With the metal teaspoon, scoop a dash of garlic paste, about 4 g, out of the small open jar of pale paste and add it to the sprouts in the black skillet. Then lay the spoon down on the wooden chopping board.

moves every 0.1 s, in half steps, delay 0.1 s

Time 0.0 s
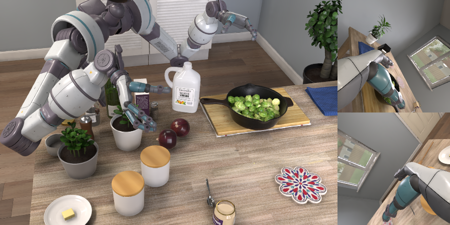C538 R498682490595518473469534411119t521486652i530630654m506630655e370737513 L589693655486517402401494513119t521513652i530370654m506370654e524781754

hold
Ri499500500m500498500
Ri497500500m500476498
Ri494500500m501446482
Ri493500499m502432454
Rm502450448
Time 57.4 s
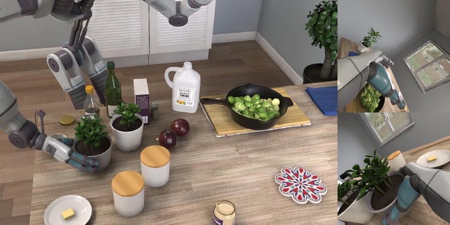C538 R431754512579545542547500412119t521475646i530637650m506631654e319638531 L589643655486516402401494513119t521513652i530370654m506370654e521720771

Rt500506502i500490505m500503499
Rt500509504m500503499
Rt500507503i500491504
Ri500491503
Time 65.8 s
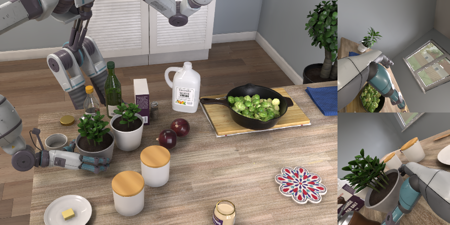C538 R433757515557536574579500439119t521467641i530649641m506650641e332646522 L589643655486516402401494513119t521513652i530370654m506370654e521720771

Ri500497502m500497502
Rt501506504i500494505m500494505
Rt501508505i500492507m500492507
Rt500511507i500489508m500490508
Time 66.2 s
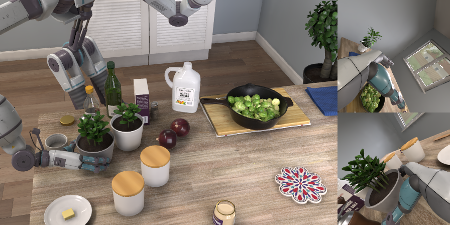C538 R433757515557536574579500439119t521471643i530645644m506645644e332646522 L589643655486516402401494513119t521513652i530370654m506370654e521720771

Rt500507504i500488507m500489507
Rt500505503i500488506m500488506
Ri500489505m500488504
R500500500t500505503i500499500m500495502
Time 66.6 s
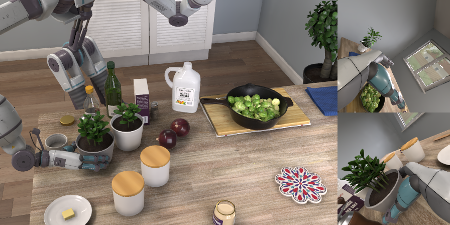C538 R433757515557536574579500439119t521480649i530634652m506632653e332646522 L589643655486516402401494513119t521513652i530370654m506370654e521720771

Rt500506503i500501499m500497500
Rt500509504i500501499m500497500
Rt500509502i500490503m500496500
Rt500520504i499483505m500493501
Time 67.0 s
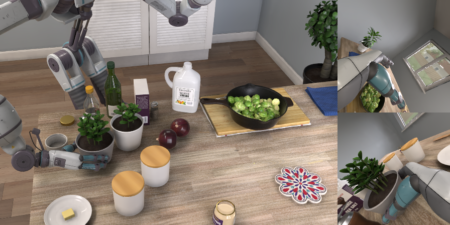C538 R433757515557536574579500439119t521482650i530633652m506626654e332646522 L589643655486516402401494513119t521513652i530370654m506370654e521720771

Rt501530505i499477506m500491501
Rt501533507i499479506
hold
Rt502533509
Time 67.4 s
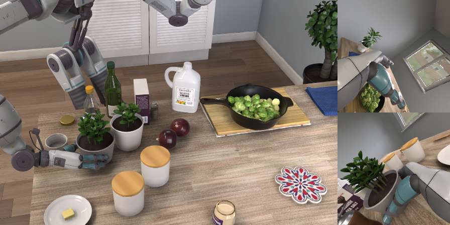C538 R432757515557536574579500439119t521478646i530632653m506623655e332646522 L589643655486516402401494513119t521513652i530370654m506370654e521720771

hold
Rt501525503i499480505m500493500
hold
hold
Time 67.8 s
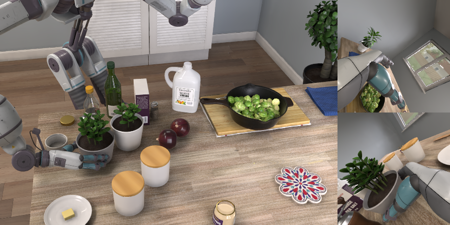C538 R433757515557536574579500439119t521485651i530629654m506621655e332646522 L589643655486516402401494513119t521513652i530370654m506370654e521720771

Rt502523504i499485504m500496501
Rt502526504i499482504m500495500
hold
Rm500494500
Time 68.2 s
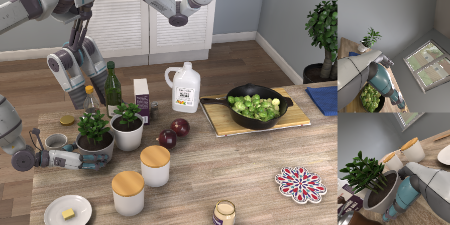C538 R433757515557536574579500439119t521486651i530629654m506621655e332646522 L589643655486516402401494513119t521513652i530370654m506370654e521720771

R500498497
R500494497
R499492496
R499490493502498499500
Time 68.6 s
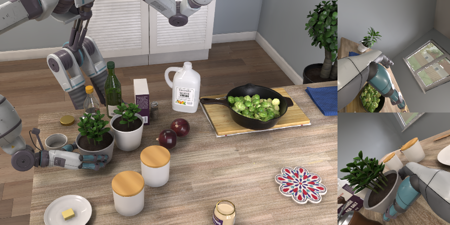C538 R433757515557536574579500439119t520487651i529629654m506622655e331646522 L589643655486516402401494513119t521513652i530370654m506370654e521720771

R495490488502492499500
R493492482500486500500
R492494478500480500500
R492492475500476500500
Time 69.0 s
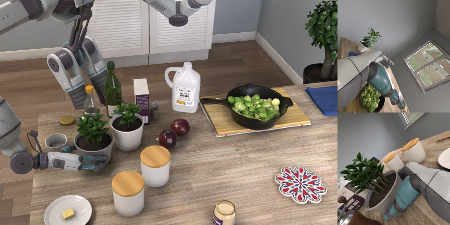C538 R432755513553536577582500443119t519487651i529629653m505623655e332646522 L589643655486516402401494513119t521513652i530370654m506370654e521720771

R492494475502472499500
R493494477502470499500
R496498480500470500500t506523504m501491501
R497496479500472500500
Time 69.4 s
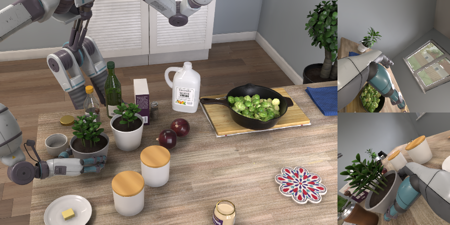C538 R429755508535536587593500463118t518488651i529629654m505623655e337651519 L589643655486516402401494513119t521513652i530370654m506370654e521720771

R497498481502472499500
R498496483502470499500
R500496484500470500500
R500496484500472500500e550520481
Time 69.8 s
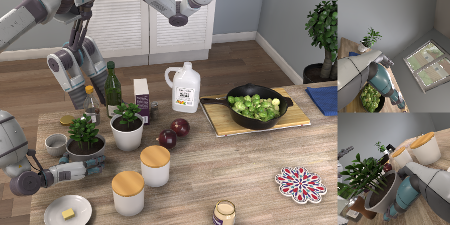C538 R428755505516536592599499483118t519487651i529629654m505623655e345657516 L589643655486516402401494513119t521513652i530370654m506370654e521720771

R498498486500472500500e552520481
R501496486500470500500e549528484
R501498489501470502500e549528487
R501496489501470502500
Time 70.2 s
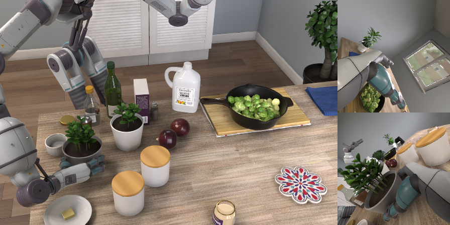C538 R427755502497536593600500503118t519487651i529629654m505623655e354661513 L589643655486516402401494513119t521513652i530370654m506370654e521720771

R501496489500470500500
R501498492500470500500
R502496493502470499500
R503496495501470502500
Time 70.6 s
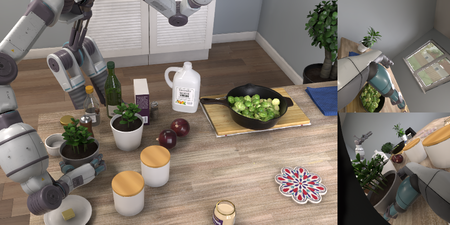C538 R426755500478536591597500524118t519487651i529629654m505623655e364666510 L589643655486516402401494513119t521513652i530370654m506370654e521720771

R505498496501470502500
R504498499500472500500
R506498500500474500500
R504500502500480500500
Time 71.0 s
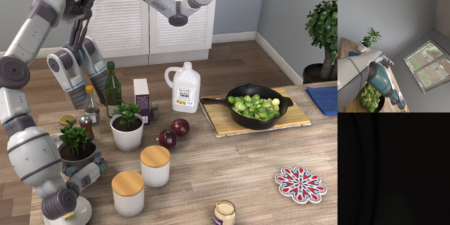C538 R426755499460536584590499543118t519487651i529629654m505623655e374670509 L589643655486516402401494513119t521513652i530370654m506370654e521720771

R504502502501486502500
R500504500
R500506500
R498504501
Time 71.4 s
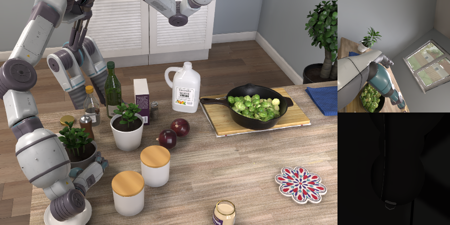C538 R426756499453536581587499550118t521487651i529629654m505622655e379672509 L589643655486516402401494513119t521513652i530370654m506370654e521720771

R498502501
hold
hold
hold
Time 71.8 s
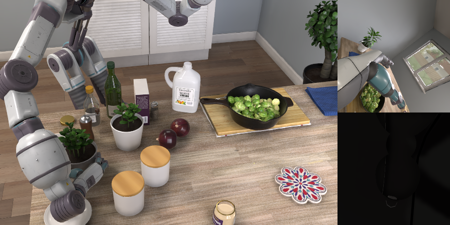C538 R426756498453535581587499550118t522487651i529629654m506622655e380672509 L589643655486516402401494513119t521513652i530370654m506370654e521720771

R500502503t501511503i500491503m500496501
Rt499500500i500499500m500500501
Rt500499500i500501500m500501500
Ri500501499
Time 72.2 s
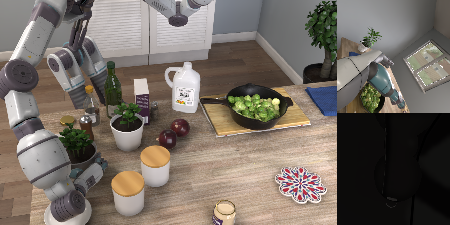C538 R426757499453535581587500550119t521484651i528630653m506622656e380672509 L589643655486516402401494513119t521513652i530370654m506370654e521720771

Ri500504498m500502499
Rt501502501i501506498m500502500
Rt501499500i501509495m500506500
Rt501494498i501511493m500511497
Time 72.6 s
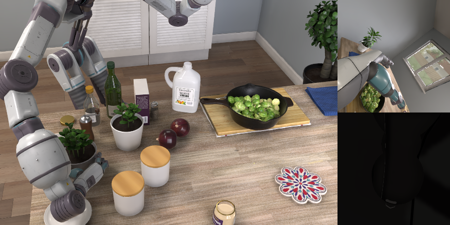C538 R426757499453535581587500550119t521483651i528633652m506624655e380672509 L589643655486516402401494513119t521513652i530370654m506370654e521720771

Rt500492495i501513490m500513494
R500500500t500490493i501510492m500514492
Rt503491493i501511491m500513492
Rt500493494i500509493m500511493
